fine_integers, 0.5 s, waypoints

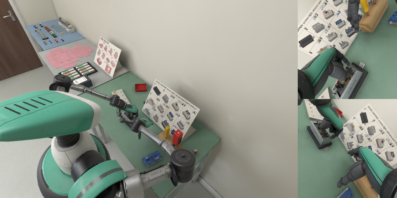R 395 72 134, 0 0 -100, 88 48 0, 96, tips 15 -12 123, 21 106 124, 4 106 125, -13 107 122, -28 104 102. L 427 228 88, 3 1 -100, -87 49 -2, 9, tips 15 -28 124, 15 -60 126, 7 -44 70, -10 -41 61, -21 -40 56. Base. Camera 26 -442 1036, 45 55 -70, 77 -64 -1
39461,7158,13362,16033,27009,69,9600,1494,-1207,12305,2110,10567,12423,396,10634,12531,-1254,10671,12162,-2814,10437,10222,42749,22751,8791,-15731,26841,-156,877,1493,-2809,12436,1547,-6022,12601,672,-4351,6961,-968,-4081,6119,-2146,-3982,5553,0,0,0

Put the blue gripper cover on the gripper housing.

39465,7153,13359,16033,27010,69,9600,1492,-1200,12307,2113,10562,12425,393,10631,12533,-1256,10666,12164,-2816,10434,10224,42760,22770,10743,-15732,26842,-152,432,1488,-3297,12462,1547,-6122,12501,573,-4352,7365,-963,-4000,6615,-2046,-3882,5853,-2,5,1
